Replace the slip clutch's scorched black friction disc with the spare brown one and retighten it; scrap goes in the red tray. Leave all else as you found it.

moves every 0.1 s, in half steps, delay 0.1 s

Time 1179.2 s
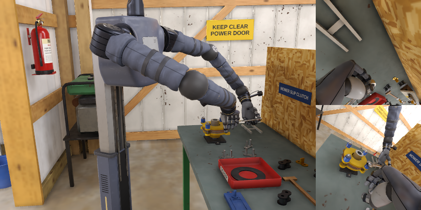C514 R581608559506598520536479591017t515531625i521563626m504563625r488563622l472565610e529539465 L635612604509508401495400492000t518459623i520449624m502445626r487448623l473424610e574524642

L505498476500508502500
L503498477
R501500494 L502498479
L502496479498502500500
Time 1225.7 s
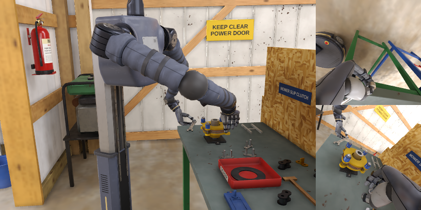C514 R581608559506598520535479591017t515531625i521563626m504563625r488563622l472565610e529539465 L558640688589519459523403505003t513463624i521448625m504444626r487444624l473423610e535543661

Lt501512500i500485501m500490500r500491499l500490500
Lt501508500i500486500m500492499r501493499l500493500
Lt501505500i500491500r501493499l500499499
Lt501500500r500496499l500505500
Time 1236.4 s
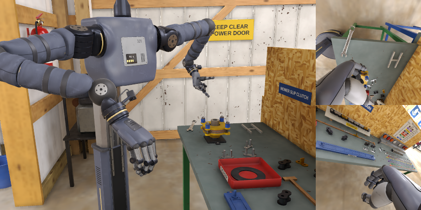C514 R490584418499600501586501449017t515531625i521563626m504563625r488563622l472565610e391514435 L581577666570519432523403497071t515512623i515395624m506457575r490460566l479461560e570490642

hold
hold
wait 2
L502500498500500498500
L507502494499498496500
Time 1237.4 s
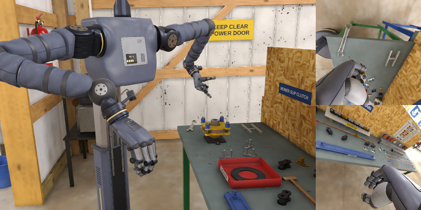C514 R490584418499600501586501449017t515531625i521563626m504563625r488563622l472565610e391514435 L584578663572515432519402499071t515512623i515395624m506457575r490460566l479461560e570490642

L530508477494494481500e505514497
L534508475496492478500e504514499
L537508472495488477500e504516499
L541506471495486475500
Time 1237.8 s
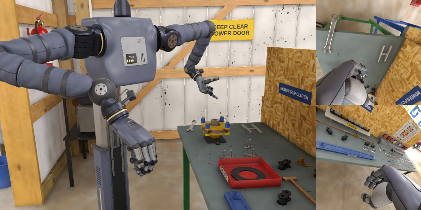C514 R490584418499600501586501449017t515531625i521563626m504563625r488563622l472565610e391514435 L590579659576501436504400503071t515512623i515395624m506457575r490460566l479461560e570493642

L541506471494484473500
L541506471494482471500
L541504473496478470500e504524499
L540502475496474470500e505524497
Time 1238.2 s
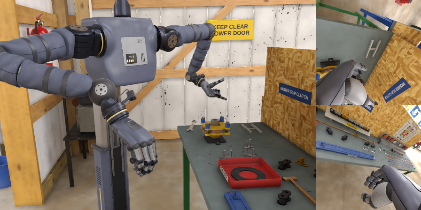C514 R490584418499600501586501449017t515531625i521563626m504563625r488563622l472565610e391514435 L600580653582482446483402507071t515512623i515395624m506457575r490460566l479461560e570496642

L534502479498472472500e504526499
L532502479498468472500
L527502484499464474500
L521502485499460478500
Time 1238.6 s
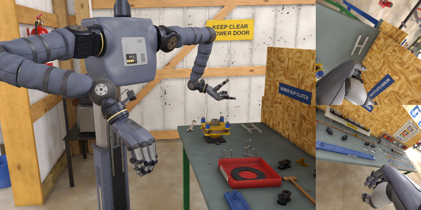C514 R490584418499600501586501449017t515531625i521563626m504563625r488563622l472565610e391514435 L608579648585462464460408502071t515512623i515395624m506457575r490460566l479461560e571501642

L516504488500456482500
L511508492501454484500
L503510493502450489500
L495510495501448494500
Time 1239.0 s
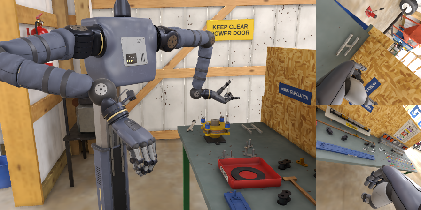C514 R490584418499600501586501449017t515531625i521563626m504563625r488563622l472565610e391514435 L612580647586450488449415489071t515512623i515395624m506457575r490460566l479461560e570507643

L491512496498448498500e496524503
L493512495494448501500e493522506
L493510495490450502500e489520508
L502504489483452497500e491520506
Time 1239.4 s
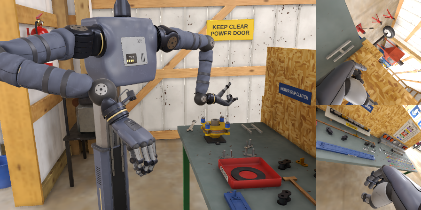C514 R490584418499600501586501449017t515531625i521563626m504563625r488563622l472565610e391514435 L610583647581447526456416468071t515512623i515395624m506457575r490460566l479461560e569512643

L510502488474454493500e491522504
L516502487467454487500e491522504
L516502487461456481500e491520504
L515504483454456477500e489524504
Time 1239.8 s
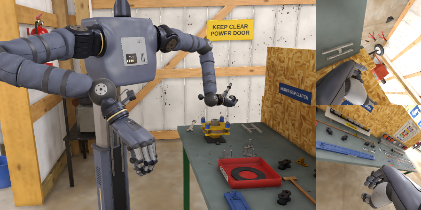C514 R490584418499600501586501449017t515531625i521563626m504563625r488563622l472565610e391514435 L611584647563452561463412469071t515512623i515395624m506457575r490460566l479461560e567517645

L512506479450454474500e485526507
L505508476445452473500e481528508
L499510474443452473500e478526511
L496510472441450473500e474530512
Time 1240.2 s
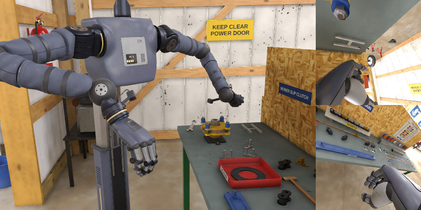C514 R490585418499600501586501449017t515531625i521563626m504563625r488563622l472565610e391514435 L612585644533469589456411486071t515512623i515395624m506457575r490460566l479461560e564523646

L496508472442448475500e473532510
L498502470444448475500e473530510
L498496470444448475500e471530508
L499490474444446477500e469530508
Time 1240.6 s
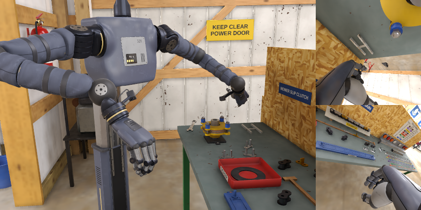C514 R490585418499600501586501449017t515531625i521563626m504563625r488563622l472565610e391514435 L609589637488515598439421505071t515512623i515395624m506457575r490460566l479461560e558529648

L499486478447448480500e469528508
L499482484450452484500e467528509
L498478492450456488500e463528508
L495478503451464492500e457530509
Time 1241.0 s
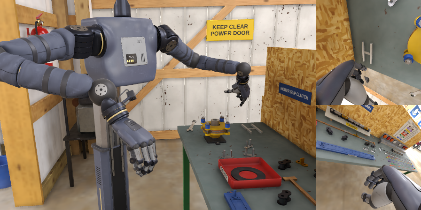C514 R490585418499600501586501449017t515531625i521563626m504563625r488563622l472565610e391514435 L608588631459556572425434508071t515512623i515395624m506457575r490460566l479461560e551536650

L489480517454472495500e451530508
L481482528458480496500e446530507
L476484540460488496500e442528508
L470486551462494496500
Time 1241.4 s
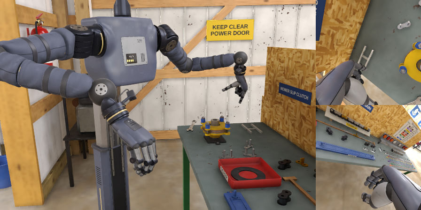C514 R490584418499600501586501449017t515531625i521563626m504563625r488563622l472565610e391514435 L606585632449576541420441511071t515512623i515395624m506457575r490460566l479461560e540542652

L465486558466498493500
L461488565471502490500
L457488568475502487500
L453486569478502484500
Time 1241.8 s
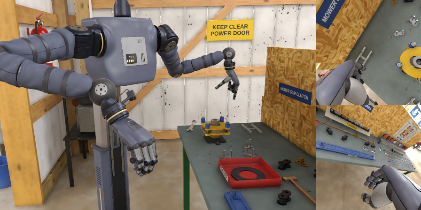C514 R490584418499600501586501449017t515531625i521563626m504563625r488563622l472565610e391514435 L598582644453587514417451525071t515512623i515395624m506457575r490460566l479461560e526548653

L449484570482502483500
L447484570486500481500
L446482566488498480500
L446480562492498481500
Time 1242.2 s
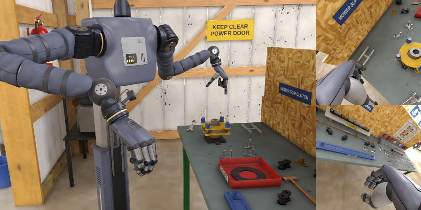C514 R490584418499600501586501449017t515531625i521563626m504563625r488563622l472565610e391514435 L589579657464593502412465532071t515512623i515395624m506457575r490460566l479461560e511551652

L447480560496498480500
L446480556498498480500
L447480552500498482500
L451480547501498484500
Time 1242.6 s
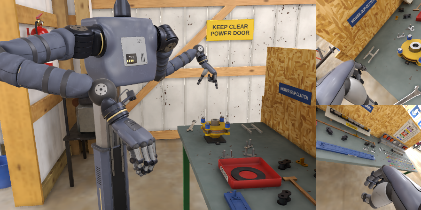C514 R490584418499600501586501449017t515531625i521563626m504563625r488563622l472565610e391514435 L576574672481598496407483532071t515512623i515395624m506457575r490460566l479461560e500552651

L453482540501498485500
L456484536503498487500
L461484531504498489500
L468484525504498491500
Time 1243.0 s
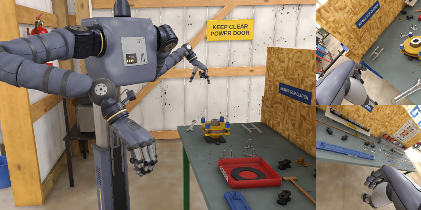C514 R490584418499600501586501449017t515531625i521563626m504563625r488563622l472565610e391514435 L566570682493600497405494530071t515512623i515395624m506457575r490460566l479461560e492552649

L473488520503498493500
L479492517503498495500
L486494511
L493496506502500498500
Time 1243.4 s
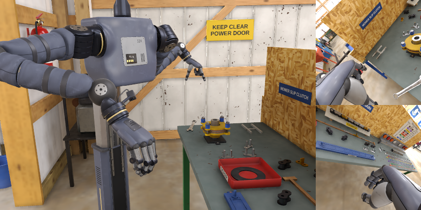C514 R490584418499600501586501449017t515531625i521563626m504563625r488563622l472565610e391514435 L560568687499600500404499529071t515512623i515395624m506457575r490460566l479461560e488552648

hold
hold
hold
L500524500t500493501i500508501
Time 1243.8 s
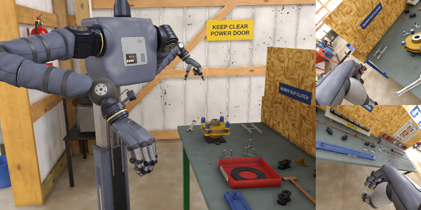C514 R490584418499600501586501449017t515531625i521563626m504563625r488563622l472565610e391514435 L559567687500600500404500529071t515512623i515395624m506457575r490460566l479461560e487552648

L500552500t500489501i500512501
L500576500t500487501i500512501
L500590500t500488500i500513500
L500598500t500488500i500513500
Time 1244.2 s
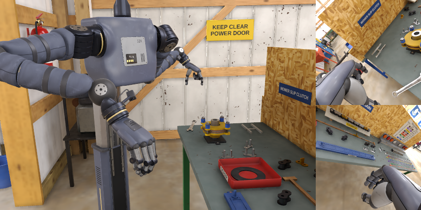C514 R490584418499600501586501449017t515531625i521563626m504563625r488563622l472565610e391514435 L559577687500600500404500529055t515501624i515406625m506457575r490460566l479461560e487556645

L500600500t500488500i500512500
L500600500t500487500i500512500
L500598500t500489500i500505500
L500596500t500492500i500505500
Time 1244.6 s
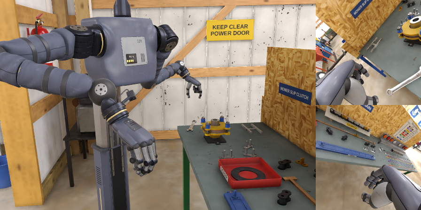C514 R490584418499600501586501449017t515531625i521563626m504563625r488563622l472565610e391514435 L560599688500600500404500529033t515487625i515422625m506457575r490460566l479461560e488562639

L500592500t500498500i500503500e522524479
L500576500t500502500i500501500
L500554500t501494499i501508499m500500499r500500499l500500499
L500528500t500498500i500502500r499500500l501500500
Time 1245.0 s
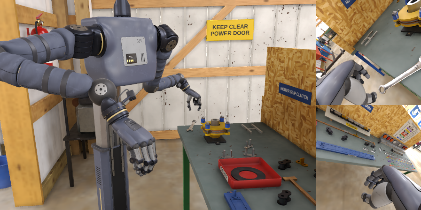C514 R490584418499600501586501449017t515531625i521563626m504563625r488563622l472565610e391514435 L559617687500600500404500529024t515480625i515426625m506457575r490460566l479461560e492567635

Lt501492499i501508499m500500499r500500499l500500499
Lt499501500i499498500m500500501r500500501l500500501
Lm500500501
hold
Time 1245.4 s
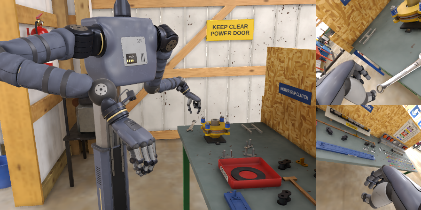C514 R490584418499600501586501449017t515531625i521563626m504563625r488563622l472565610e391514435 L560622687500600500404500529016t516475624i516432625m506457574r490460565l479461559e493567634

Lt500502500
L500504500
L500524500
L500548500500498500500
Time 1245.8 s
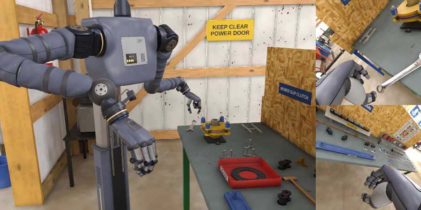C514 R490584418499600501586501449017t515531625i521563626m504563625r488563622l472565610e391514435 L560622688500600500404500529021t515479624i515428625m506457574r490460566l479461560e493567634

L500558500
L500554500
L500540500
L500524500
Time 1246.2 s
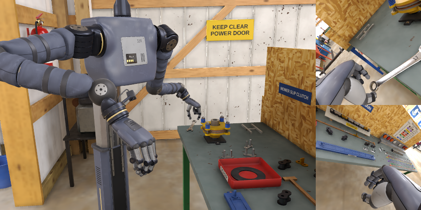C514 R490584418499600501586501449017t515531625i521563626m504563625r488563622l472565610e391514435 L559634687500600500404500528022t515479624i515428625m506457574r490460566l479461560e496569633

L500512500
hold
hold
L500498500
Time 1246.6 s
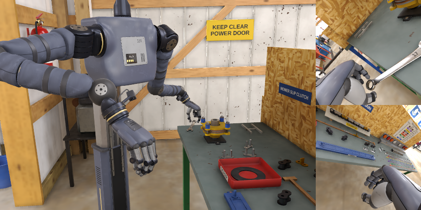C514 R490584418499600501586501449017t515531625i521563626m504563625r488563622l472565610e391514435 L559637687500600500404500528022t515479624i515428625m506457574r490460566l479461560e498569633

Lt500496500i500503500
Lt500495500
Li500503500
Lt500496500i500503500
Lt500497500i500503500
Lt500497500i500504500
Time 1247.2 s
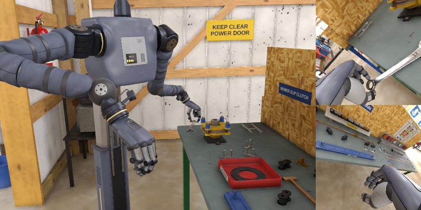C514 R490584418499600501586501449017t515531625i521563626m504563625r488563622l472565610e391514435 L559637687500600500404500528015t515474624i515431625m506457574r490460566l479461560e497569633

Lt500497500
Lt500497500i500504500
Lt500501500i499500500
Lt501494498i501506498m500500499r500500499l500500499
Lt501487496i502513496m500500497r500500497l501500497
Lt502482495i503517495
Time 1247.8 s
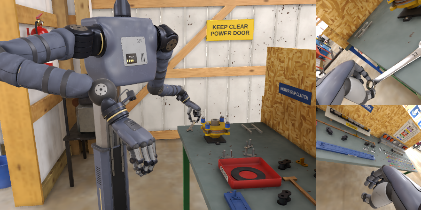C514 R490584418499600501586501449017t515531625i521563626m504563625r488563622l472565610e391514435 L559637687500600500404500528010t515471624i515435625m506457574r490460566l478461560e497569633

L500500500m500500497r500500497
Lm500500497r500500497l501500497
Lt501484495m500500497r500500497
Lm500500497r500500497
Lm500500497r500500497l500500498
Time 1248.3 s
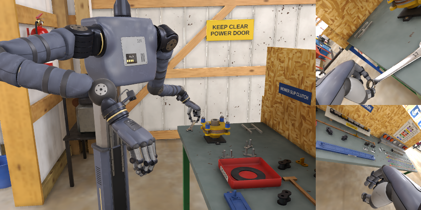C514 R490584418499600501586501449017t515531625i521563626m504563625r488563622l472565610e391514435 L559637687500600500404500528009t515469624i516435625m506457569r490460562l479461555e497569633

L500498500
L500486500m500500497r500499497l500500498
L500470498
L496448493
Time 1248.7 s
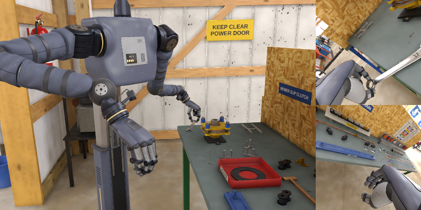C514 R490584418499600501586501449017t515531625i521563626m504563625r488563622l472565610e391514435 L559636687500600500404500528009t515469624i516435625m506457566r491460559l479461553e497569633

L495430487t502484495m500499498r499499499l500499499
L493416477e463498487
L489408466e460500484
L486408454498500500500m500499499r500498499l500499499
